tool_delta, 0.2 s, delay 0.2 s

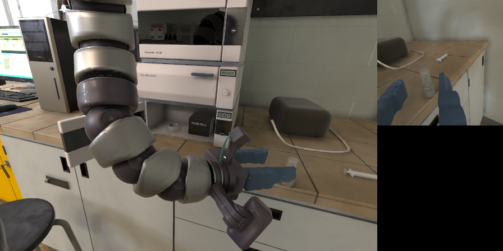R 232 238 340, 93 17 34, 34 -1 -94, 66. Camera 312, 1 36 93, 100 -4 0

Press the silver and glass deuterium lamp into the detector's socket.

R495484543500499500481
